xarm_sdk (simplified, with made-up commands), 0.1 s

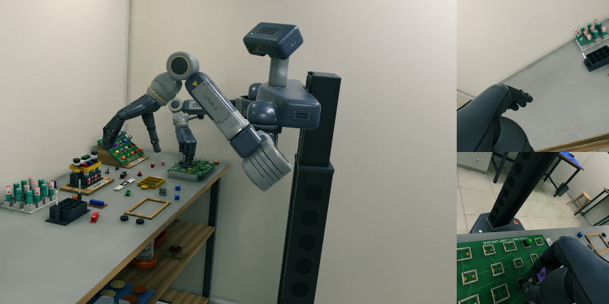R 345 -436 56, -4 0 -100, -50 87 2, 0, tips 15 36 124, 16 58 125, 6 44 63, -10 42 56, -22 41 52. L 395 428 330, 0 0 -100, -100 0 0, 96, tips 15 12 123, 21 -106 124, 4 -106 125, -13 -107 122, -28 -104 102. Base. Camera 133 1589 650, 2 -97 -26, -100 -5 9
right.set_servo_cartesian([345.1, -436.4, 56.3, 179.0, -1.8, -150.1])
right.set_gripper_position(3)
right.move_thumb(15.2, 36.1, 123.9)
right.move_index(15.8, 58.5, 125.3)
right.move_middle(6.1, 44.5, 63.2)
right.move_ring(-10.4, 42.1, 56.1)
right.move_little(-21.7, 41.1, 51.6)
left.set_servo_cartesian([394.7, 427.6, 329.6, 179.9, -0.1, -90.0])
left.set_gripper_position(850)
left.move_thumb(15.1, 12.0, 123.1)
left.move_index(21.1, -105.7, 124.2)
left.move_middle(4.0, -106.2, 125.3)
left.move_ring(-12.5, -106.9, 121.5)
left.move_little(-28.1, -104.4, 102.2)
base.move(0.0, 0.0, 0.0)

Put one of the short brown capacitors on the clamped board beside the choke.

right.set_servo_cartesian([345.1, -436.0, 53.5, 179.0, -1.7, -150.1])
right.set_gripper_position(0)
right.move_thumb(15.9, 46.3, 121.1)
right.move_index(17.6, 48.7, 121.8)
right.move_middle(6.0, 44.4, 63.0)
right.move_ring(-10.1, 41.9, 56.4)
right.move_little(-21.1, 40.6, 52.2)
left.set_servo_cartesian([394.4, 427.6, 329.7, 179.9, -0.1, -90.0])
base.move(0.1, 0.0, 0.0)
